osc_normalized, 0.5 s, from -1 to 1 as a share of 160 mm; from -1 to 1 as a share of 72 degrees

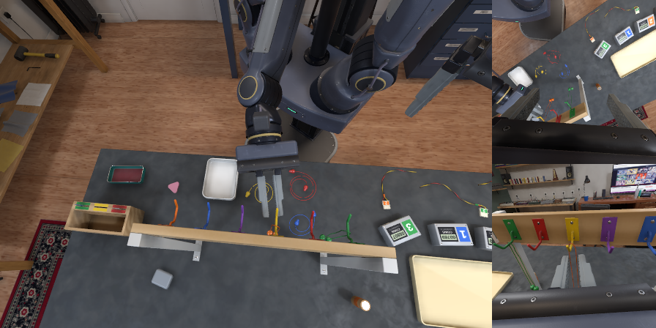R 527 253 1134, 66 71 -26, 73 -68 1, 14. L 350 379 1321, 0 0 -100, 0 100 0, 110. Camera 599 292 1570, -23 -29 -93, -67 74 -6

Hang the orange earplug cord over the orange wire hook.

[0.107, 0.088, -0.034, 0.007, 0.004, 0.001, 0.95, 0.000, 0.002, 0.000, 0.000, 0.000, 0.000, -1.00]
